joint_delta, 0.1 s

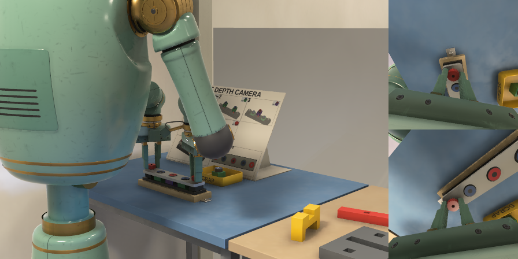R joints 11 19 -29 107 152 132 -147, 355 -184 64, 0 -1 -100, 75 66 -1, 24. L joints 36 -4 -47 70 61 -118 128, 433 -5 66, -1 0 -100, 67 -74 -1, 25. Torso joints 423. Base. Camera -1105 -790 496, 91 38 -18, 38 -92 -1

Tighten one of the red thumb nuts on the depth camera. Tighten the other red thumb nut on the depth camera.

R467439564502410533690476 L523519455500536515252476 B500500500
